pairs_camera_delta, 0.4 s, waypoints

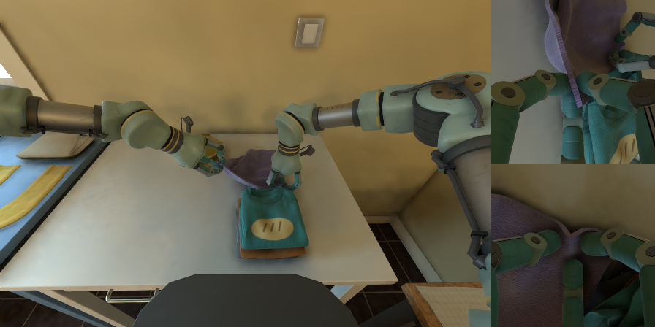R 121 74 654, 1 75 66, -6 66 -75, 19, tips 0 -20 144, 14 8 143, -14 8 143. L -77 2 572, 58 33 74, 64 -75 -17, 3, tips 0 12 145, 7 -5 144, -8 -5 145. Base. Head 0 41. Camera 1304, 0 -75 -66

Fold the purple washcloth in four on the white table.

R: position x=+0 y=+0 z=+0 grip=+28 thumb thumb_x=+0 thumb_y=-12 thumb_z=+4 index index_x=+14 index_y=+8 index_z=+5 middle middle_x=-14 middle_y=+9 middle_z=+5 | L: position x=+0 y=+0 z=+0 grip=-3 thumb thumb_x=+0 thumb_y=-6 thumb_z=-2 index index_x=-7 index_y=+4 index_z=-4 middle middle_x=+8 middle_y=+5 middle_z=-5 | base forward=+0 left=+0 turn_left=+0.0 | head pan=+0.0 tilt=+0.1
